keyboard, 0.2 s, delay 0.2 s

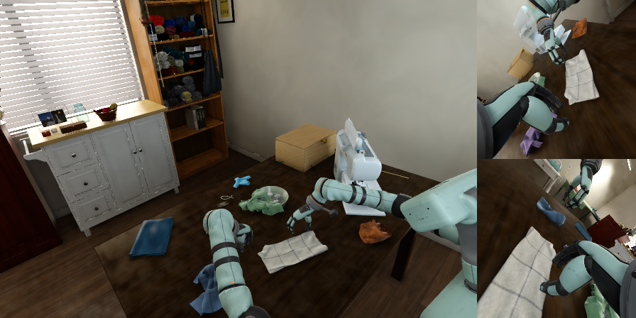R 180 752 783, -3 100 0, -100 -3 -9, 40, tips 13 13 105, 17 65 106, 3 65 105. L -36 703 670, 0 100 0, -60 0 -80, 20, tips 13 -23 104, 17 -56 105, 3 -55 105. Base. Camera 845, -4 47 88, 100 8 0

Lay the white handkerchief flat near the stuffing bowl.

R> a10 f12 s6 q5 l1
